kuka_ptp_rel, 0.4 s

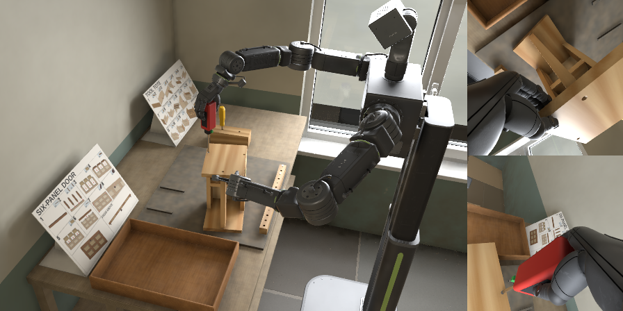R joints 92 5 -84 55 90 -57 -1, 641 89 1275, 1 5 -100, 63 77 5, 36, tips 6 16 103, 16 63 105, 5 66 105, -12 58 101, -24 60 92. L joints 53 62 -75 92 127 -46 102, 507 184 1104, 20 -98 0, 0 0 100, 9, tips 14 -28 104, 21 -49 106, 6 -49 105, -9 -36 47, -18 -35 42. Torso joints 937. Base. Camera 175 1445 2134, 21 -78 -58, -96 -28 2

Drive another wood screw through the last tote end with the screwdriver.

R: PTP_REL {A1 2.48, A2 0.96, A3 1.54, A4 1.67, A5 0.58, A6 -2.61, A7 1.10}
R: GRIP(21.0)
L: PTP_REL {A1 -0.10, A2 0.52, A3 -0.06, A4 0.93, A5 -0.18, A6 0.47, A7 0.22}
L: GRIP(0.0)
